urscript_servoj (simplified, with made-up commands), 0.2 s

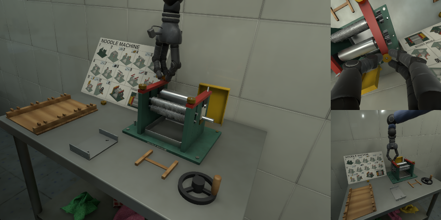R joints 82 54 -97 85 -76 -4 86, 798 -480 1000, 0 0 -100, 82 57 0, 13, tips 0 -19 176, 15 15 178, -15 17 178. Torso joints 921. Camera 60 -483 1193, 91 -1 -42, 3 -100 8
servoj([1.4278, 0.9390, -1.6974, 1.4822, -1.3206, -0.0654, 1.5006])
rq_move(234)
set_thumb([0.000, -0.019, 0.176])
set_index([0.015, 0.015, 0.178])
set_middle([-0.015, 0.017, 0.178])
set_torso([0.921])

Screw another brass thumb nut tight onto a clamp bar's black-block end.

servoj([1.3990, 0.9404, -1.6470, 1.4783, -1.3440, -0.0826, 1.9110])
rq_move(255)
set_thumb([0.000, -0.008, 0.173])
set_index([0.015, 0.008, 0.176])
set_middle([-0.015, 0.010, 0.175])
